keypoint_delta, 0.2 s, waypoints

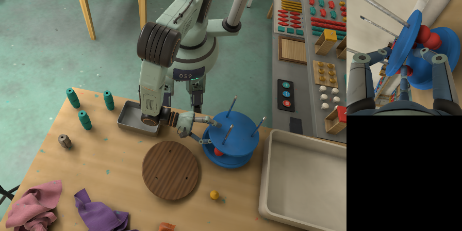R 212 857 466, 97 4 -23, -4 100 2, 51, tips 0 -39 146, 27 15 147, -27 15 147. Base. Camera 962, 5 85 52, 100 -6 0

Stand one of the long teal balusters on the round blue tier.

R468495507502515500498505503t500507501i501501500m498501500 B499500500
